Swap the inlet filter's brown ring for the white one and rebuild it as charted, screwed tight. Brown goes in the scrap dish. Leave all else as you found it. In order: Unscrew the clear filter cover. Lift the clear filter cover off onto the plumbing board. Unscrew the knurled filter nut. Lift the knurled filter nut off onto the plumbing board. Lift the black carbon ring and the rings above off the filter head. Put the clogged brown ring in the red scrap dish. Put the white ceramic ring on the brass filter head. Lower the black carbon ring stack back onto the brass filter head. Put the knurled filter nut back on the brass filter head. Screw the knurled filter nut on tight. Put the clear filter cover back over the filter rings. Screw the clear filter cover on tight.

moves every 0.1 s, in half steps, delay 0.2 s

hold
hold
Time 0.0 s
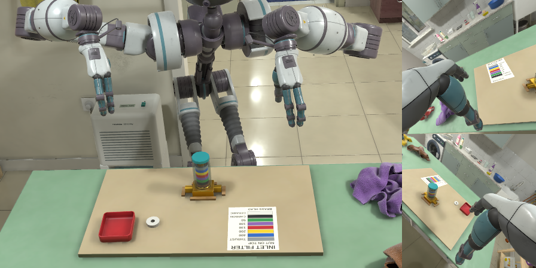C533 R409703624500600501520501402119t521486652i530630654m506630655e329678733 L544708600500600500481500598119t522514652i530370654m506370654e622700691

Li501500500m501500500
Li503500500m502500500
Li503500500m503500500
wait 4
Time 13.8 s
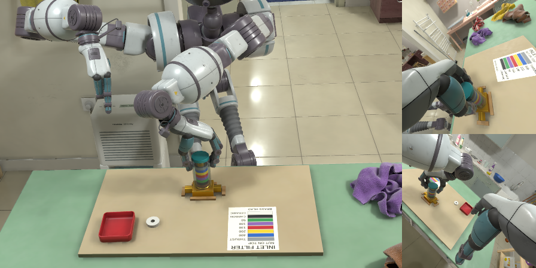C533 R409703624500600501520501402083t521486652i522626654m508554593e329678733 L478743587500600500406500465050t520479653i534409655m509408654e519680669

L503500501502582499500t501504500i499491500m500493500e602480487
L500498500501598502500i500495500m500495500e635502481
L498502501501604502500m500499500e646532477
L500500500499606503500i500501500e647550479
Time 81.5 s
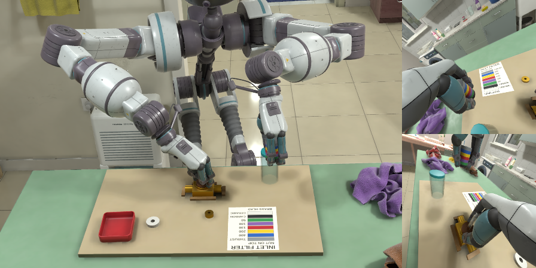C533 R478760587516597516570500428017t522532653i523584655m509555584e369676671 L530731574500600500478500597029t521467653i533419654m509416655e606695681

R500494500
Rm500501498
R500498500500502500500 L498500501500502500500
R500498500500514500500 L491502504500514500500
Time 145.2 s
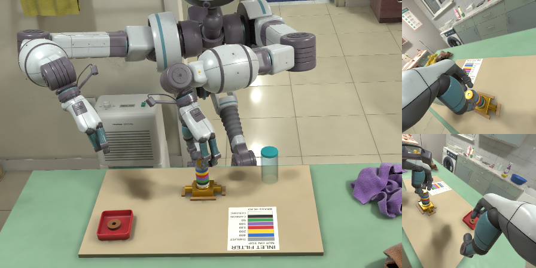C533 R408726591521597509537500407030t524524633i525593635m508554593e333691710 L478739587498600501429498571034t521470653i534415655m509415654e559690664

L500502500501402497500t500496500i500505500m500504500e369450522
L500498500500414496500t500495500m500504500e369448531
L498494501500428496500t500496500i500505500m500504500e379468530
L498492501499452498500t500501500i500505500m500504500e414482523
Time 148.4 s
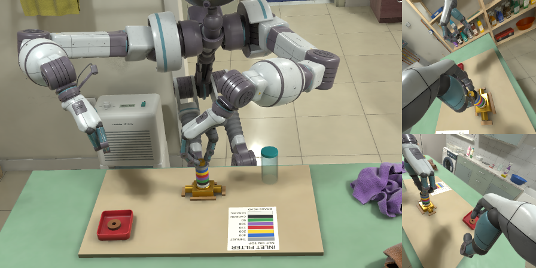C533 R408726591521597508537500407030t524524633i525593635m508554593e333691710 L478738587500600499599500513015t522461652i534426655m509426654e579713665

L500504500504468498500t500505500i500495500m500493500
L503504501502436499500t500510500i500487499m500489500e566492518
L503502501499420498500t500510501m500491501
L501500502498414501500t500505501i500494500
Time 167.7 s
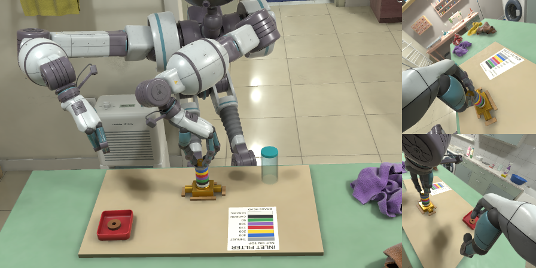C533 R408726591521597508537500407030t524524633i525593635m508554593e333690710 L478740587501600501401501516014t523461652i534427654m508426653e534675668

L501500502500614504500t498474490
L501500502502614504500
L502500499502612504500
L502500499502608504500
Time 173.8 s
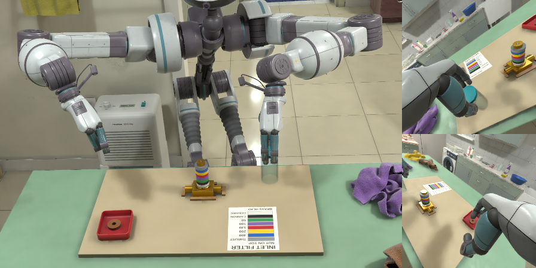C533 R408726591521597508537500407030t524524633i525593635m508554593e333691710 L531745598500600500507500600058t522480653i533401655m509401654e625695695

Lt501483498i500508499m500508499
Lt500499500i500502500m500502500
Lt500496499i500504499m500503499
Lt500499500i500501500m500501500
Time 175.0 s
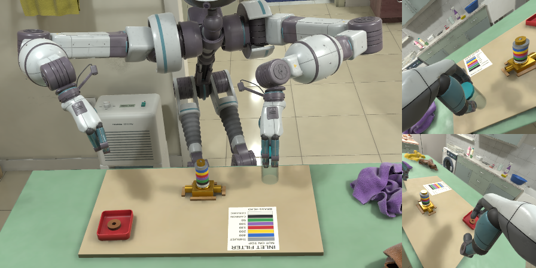C533 R408726591521597508537500407030t524524633i525593635m508554593e333691710 L531748598499600500503500600046t521474653i534408655m509407654e625697695

L490468498500462500500
L486464498499460498500
L478454495499460498500
L471450494499460498500
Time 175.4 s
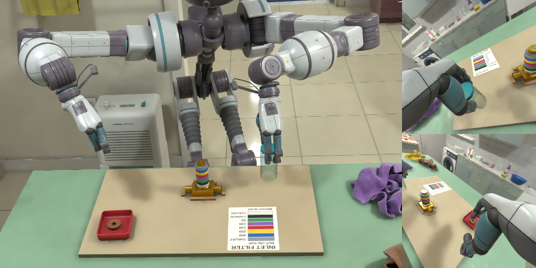C533 R408726591521597508537500407030t524524633i525593635m508554593e333690710 L530744598499600500481500598046t521474653i534408654m509407654e621692692

L459450493502462499500e430456464
L451450490502462499500e420454462
L444448489501460497500e411454462
L441446488499460498500
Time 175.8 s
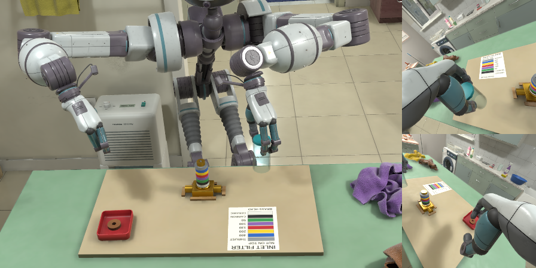C533 R408726591521597508537500407030t524524633i525593635m508554593e333690710 L523734596499600500454499589046t521474653i534408654m509407654e610685686

L441450488499462498500
L443450487499462498500
L441452488499460498500
L439456489500460500500e396470476
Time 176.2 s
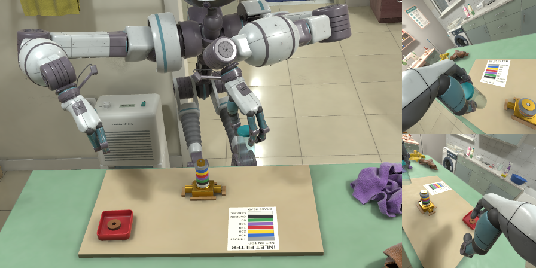C533 R408726591521597508537500407030t524524633i525593635m508554593e333691710 L511723593499600500431499573046t521474653i534408654m509407654e592677678

L435460489502462499500e390466483
L432466488501462497500e384458493
L430480487499462498500e380474490
L429488485499460498500e381492492
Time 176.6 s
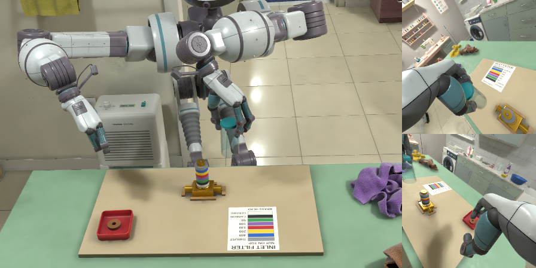C533 R408726591521597508537500407030t524524633i525593635m508554593e333691710 L499715591499600501414499550046t521474653i534408654m509407654e571671673

L436500486500460500500e382498494
L443504487499462498500e384486506
L455506490499462498500e390482514
L464508495499462498500t502482497e397484520
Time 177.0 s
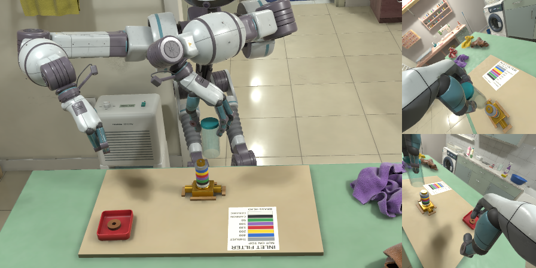C533 R408726591521597508537500407030t524524633i525593635m508554593e333691710 L485713588499600501403499523046t521474653i534408654m509407654e546668671

L479514497498462501500e411488518
L490518498498464501500e427494514
L499510498500476500500e456500510
L500504500
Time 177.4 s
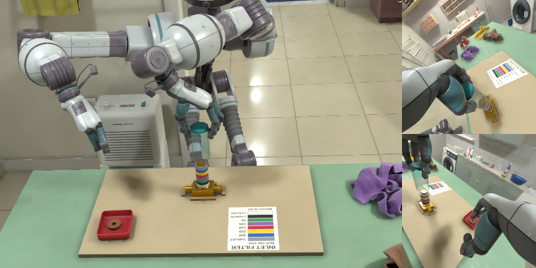C533 R407726591521597508537500407030t524524633i525593635m508554593e333691710 L478716587499600500400499496046t522474653i534408654m509407654e524665674

hold
hold
hold
L497504499
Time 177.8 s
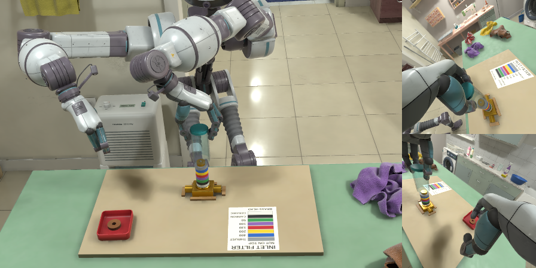C533 R408726591521597508537500407030t524524633i525593635m508554593e333691710 L478717587499600500401499489046t522474653i534408654m509407654e519665675

L496508500
L496510500
L496510500
L498512501
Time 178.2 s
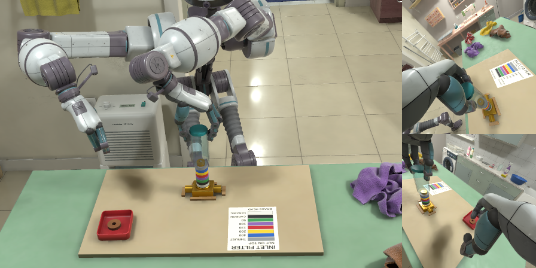C533 R408726591521597508537500407030t524524633i525593635m508554593e333691710 L478718587499600500401499489046t522474653i534408654m509407654e518665675

L500512500
L500510500e509508496
L500510500e508510494
L500510500e506508495
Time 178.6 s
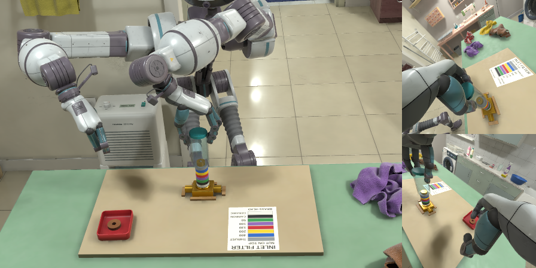C533 R408726591521597508537500407030t524524633i525593635m508554593e333691710 L477720587499600500401500489046t522474653i534408654m509407654e519666674

L500510500e505506496
hold
hold
L500500500
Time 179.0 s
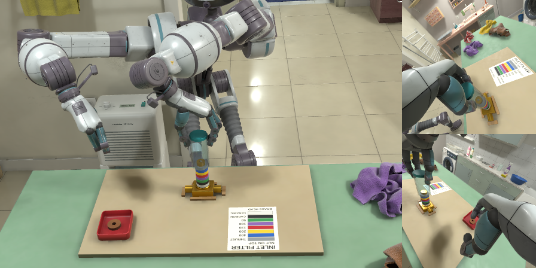C533 R408726591521597508537500407030t524524633i525593635m508554593e333691710 L477722587499600500401500489046t522474653i534408654m509407654e520668673

hold
L500502500
L500514500
L500528500e513518490
L500544500e520532482
L502552499e521536479
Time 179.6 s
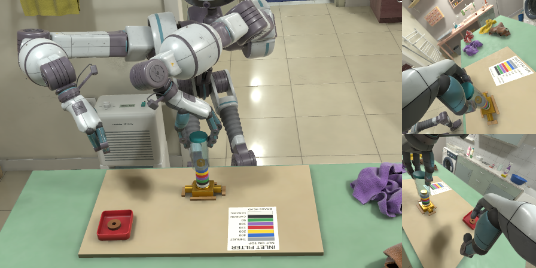C533 R408726591521597508537500407030t524524633i525593635m508554593e333691710 L477724587499600500401500489046t522474653i534408654m509407654e520668673

L502556499e520536482
L498550501e517534485
L498538501e510526489
L500524500e507518492
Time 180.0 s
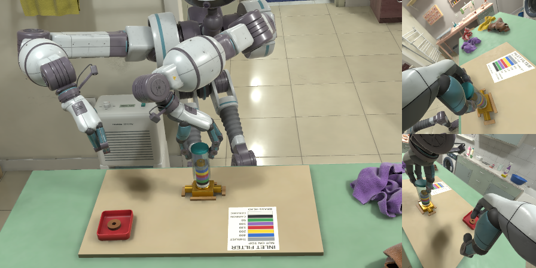C533 R408726591521597508537500407030t524524633i525593635m508554593e333691710 L477735587499600501401499489046t522474653i534408654m509407654e525675669

L502516499e505510496
L500512500e505512496
L500506500
hold
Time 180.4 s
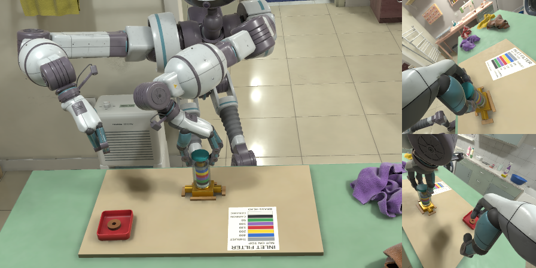C533 R408726591521597508537500407030t524524633i525593635m508554593e333691710 L477740587499600500401499489046t522474653i534408654m509407654e526680667

hold
hold
L500502500
L500506500
L500508500
L500500500
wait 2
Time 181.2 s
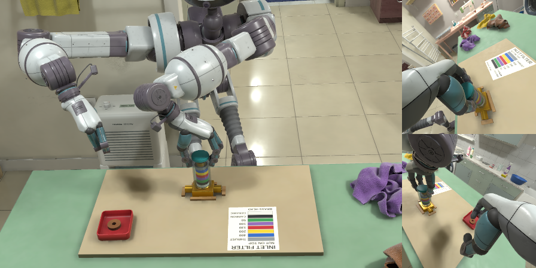C533 R408726591521597508537500407030t524524633i525593635m508554593e333691710 L477740587500600500401500489046t522474653i534408654m509407654e527681667

hold
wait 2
L500502500500522500500e527500496
L501502502500546500500t503482496i499508499e559506490
L501502502498574501500e593510487
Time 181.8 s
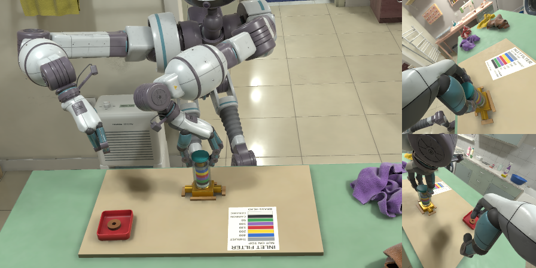C533 R408726591521597508537500407030t524524633i525593635m508554593e333691710 L477740587500600501401500489046t522474653i534408654m509407654e527681667

L503502501499592503500e616508492
L504502503499604503500
L505502502499606503500e625486512
L505502502499606503500
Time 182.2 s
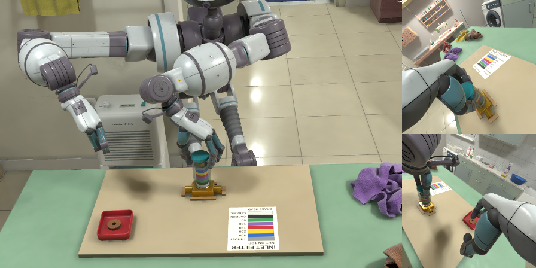C533 R408726591521597508537500407030t524524633i525593635m508554593e333691710 L477740587500600500407500536046t523474653i534408655m509407654e543682665

L504502500501606502500e621508518
L506502499501606502500t499482496e618520520
L506502499502606504500
L506502499502600504500e596546517
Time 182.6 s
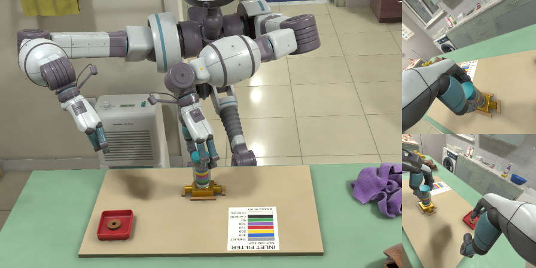C533 R408726591521597508537500407030t524524633i525593635m508554593e333691710 L478740587501600500456500590046t524474653i534408655m509408654e567681668

L505504497502594504500
L505504497502588504500e557552508
L505504497502582504500
L505504497502578504500
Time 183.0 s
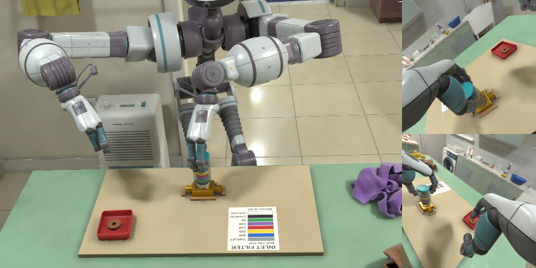C533 R408726591521597508537500407030t524524633i525593635m508554593e333691710 L478740588501600500526500597046t523473653i534407655m509407654e585688672

L505504496501578502500
L505502496503580501500
L502502495503580501500t499489498i499506499m500505499e459586473
L502504495503584501500t500497500i500502500m500501500
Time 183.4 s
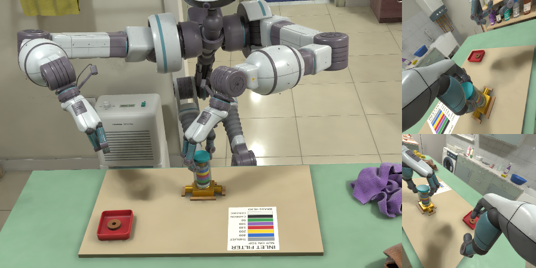C533 R408726591521597508537500407030t524524633i525593635m508554593e333691710 L479740587500600499574501567046t523473653i534407655m509407654e591700671

L502504495502586499500t500501500i500499500m500499500e419560469
L502504495502578499500
L500504496502562499500t499501500
L501502497502522499500i499500500m500499500
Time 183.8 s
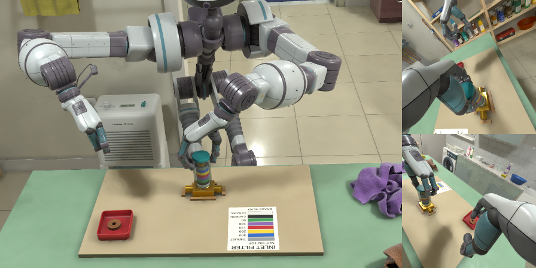C533 R408726591521597508537500407030t524524633i525593635m508554593e333691710 L479740586499600499599501514048t524474653i534406655m509406655e580715666

L500502500501478497500t499504500i500498500m500496500
L503500501501440497500t499509500i500494500m500494500
L501498502502420499500t499508500i500494500m500496500
L499500503500412500500t499504500i500497500m500499500e571476524
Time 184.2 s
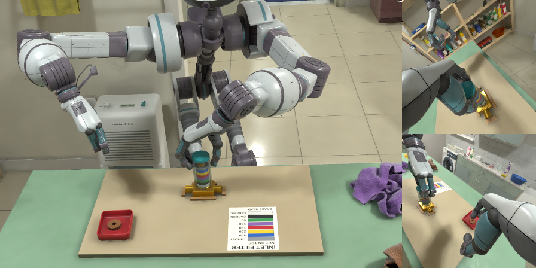C533 R407726591521597508537500407030t524524633i525593635m508554593e333691710 L479741586500600500600500496052t523476653i534404655m509404655e574717664

L496500502498414501500i500501500
L496498502498416501500e542452520
L498498501498418501500e528434518
L498498501498418501500
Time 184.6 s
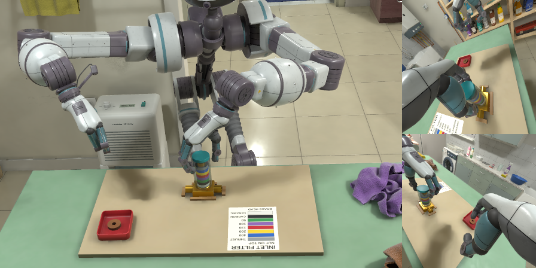C533 R408726591521597508537500407030t524524633i525593635m508554593e333691710 L479741586501600501586499552063t522484653i534399655m509400655e586713668

L498500501498416501500e492438506
L498500501498414501500
L498498501497410499500
L497500499499404498500e429456485
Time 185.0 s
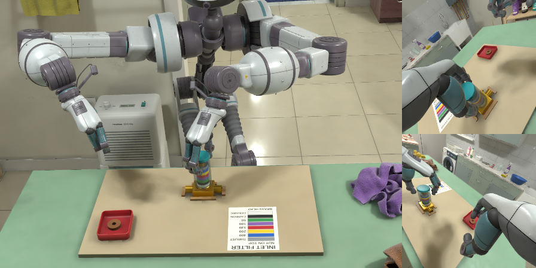C533 R408726591521597508537500407030t524524633i525593635m508554593e333691710 L479741586500600501543499590063t522484653i534400655m509401655e588700670

L496500500499398498500
L496498500499394498500e398466482
L496500502501394497500
L498498501500396496500e376470485
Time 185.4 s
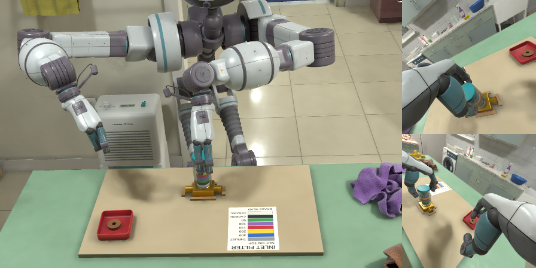C533 R408726591521597508537500407030t524524633i525593635m508554593e333690710 L479741586498600501477499597063t522484653i534400655m509401655e576692667

L498500501500396496500e375470493
L498498501500394496500
L496500502503396496500t499498500i500502500m500502500e374486504
L496504502503404496500t499495500i500505500m500505500e372458518
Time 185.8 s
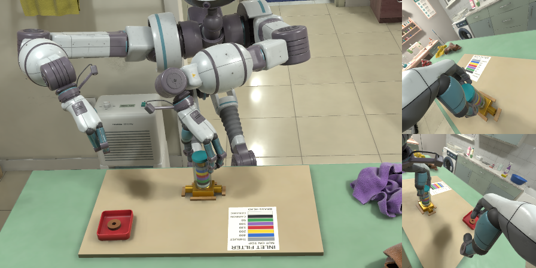C533 R408726591521597508537500407030t524524633i525593635m508554593e333691710 L479741586498600500417499556063t522484653i534400655m509401655e554687664

L498498501500412496500i500505500m500505500e370446528
L499496503501424497500t500495500i500505500m500505500e377462529
L498494501502438499500t500496500i500506500m500505500e390480530
L497494499500458500500t500501500i500506500m500505500e422494521
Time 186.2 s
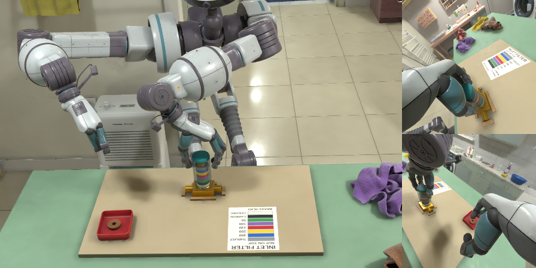C533 R408726591521597509537500407030t524524633i525593635m508554593e333691710 L479742586499600500401499490055t521480654i534404655m509405655e529681666

Li500506500m500501500
Lt501495499i499502499m500503499
Lt501488498i499505499m500505498
Lt502482497i499508498m500508497
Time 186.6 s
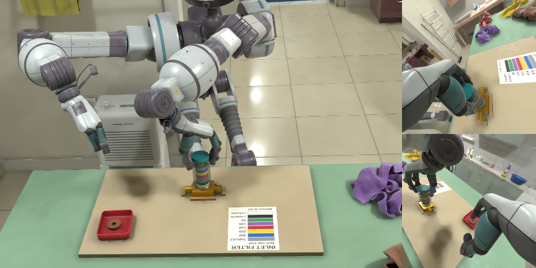C533 R408726591521597508537500407030t524524633i525593635m508554593e333691710 L478741586499600500409499459050t521480654i534410655m509408655e513678671

L500500500499512498500t501482497m500508498
L501500502500534500500t501482497i499510498m500509498e539474499
L503500501500560500500e575472491
L503502501501584502500e614482484
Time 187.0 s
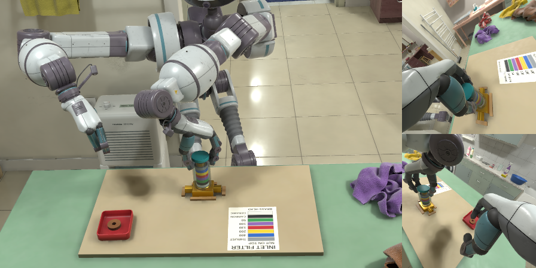C533 R408726591521597508537500407030t524524633i525593635m508554593e333691710 L478741586500600500408500462046t521476653i534411654m509409654e513678671

L500502500501600502500i499509498e638504479
L500502500501606502500e650536476
L502500499499606503500e647550479
L502500499499604503500
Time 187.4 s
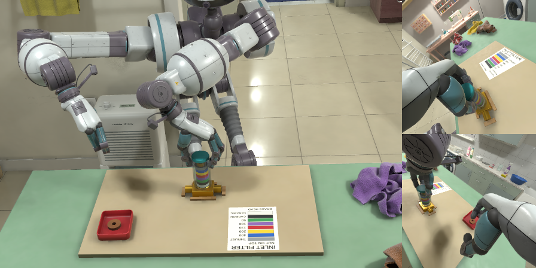C533 R408726591521597508537500407030t524524633i525593635m508554593e333691710 L478741587500600501401500515046t522477653i534411654m509410654e533674668

L503500501499604503500
L503500501499604503500e620508516
L503500501499604503500
L502502499499604503500e609528520
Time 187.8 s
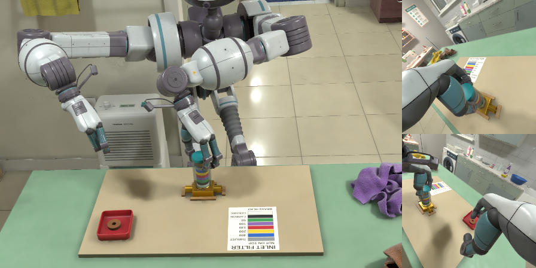C533 R408726591521597508537500407030t524524633i525593635m508554593e333691710 L478741586500600501438500578046t521477653i534412654m509410654e560681667

L502502499500602504500
L503502501502598504500
L504502498502592504500e559554508
L504502498501586502500
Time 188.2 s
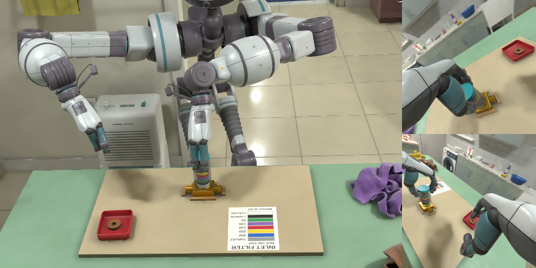C533 R408726591521597508537500407030t524524633i525593635m508554593e333691710 L478741587501600500506500600046t522477653i534412654m509410654e581685671

L504502498501582502500
L504502498502580504500
L503502496502580504500
L501502497501582502500t499487498i499506499m500506498e464588475
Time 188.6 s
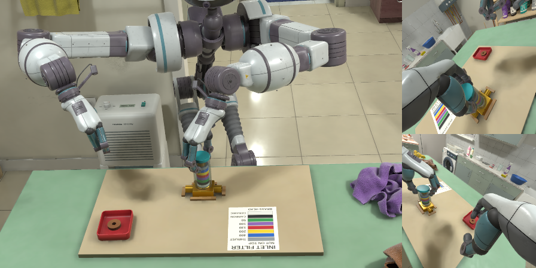C533 R408726591521597508537500407030t524524633i525593635m508554593e333691710 L478741587501600500563499577046t522477653i534411654m509410654e589696671

L501502497503586501500t500496500i500502500m500502500e441588473
L501504497503588501500t500501500i500499500m500499500
L503502496503578501500
L502502499502562499500t499501500m500499500
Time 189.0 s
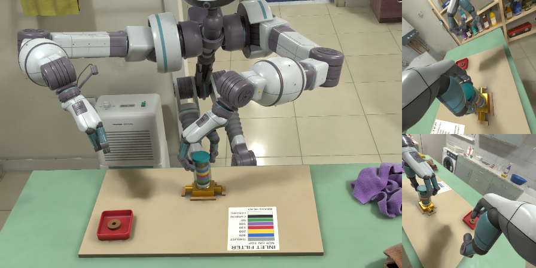C533 R408726591521597508537500407030t524524633i525593635m508554593e333691710 L478741587500600500595500530047t522477653i534411655m509410654e583713667

L500502500502522499500i499500500m500499500
L500502500502480499500t499503500i500498500m500497500
L503502501499442498500t499506500i500492500m500493500
L503500501500420500500i500491500
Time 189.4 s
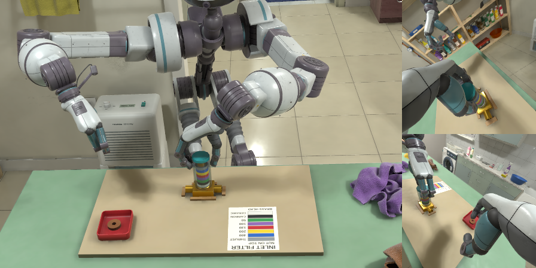C533 R407726591521597508537500407030t524524633i525593635m508554593e333690710 L478741586499600500599501489051t522480653i534409655m509408655e571716663

L501498502500412500500t500502500i499495500
L499498503498414501500
L496500502498416501500t500499500e542456518
L498500501498418501500e525434515
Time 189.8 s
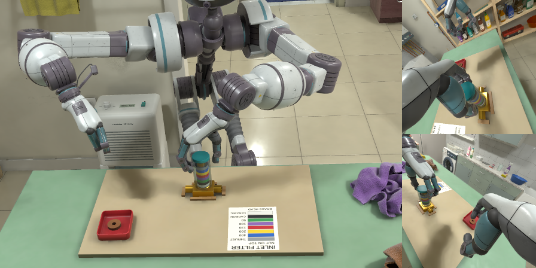C533 R408726591521597508537500407030t524524633i525593635m508554593e333691710 L479741586500600501592499538063t521485653i534400655m509401655e584715667

L500500500498418501500t500499500
L500496500498418501500e488440503
L500500500498414501500
L497500499499410498500
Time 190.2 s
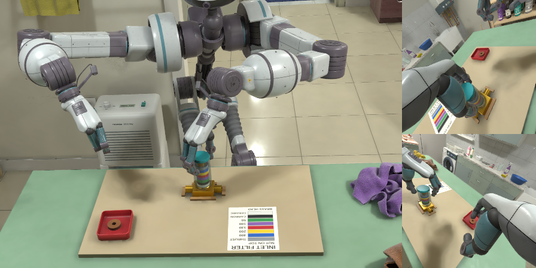C533 R408726591521597508537500407030t524524633i525593635m508554593e333691710 L478741586500600501556499583062t521484653i533400655m509401655e589704670

L497500499499402498500e428456483
L497498499499398498500
L498498501498396496500e396464481
L498500501500396496500
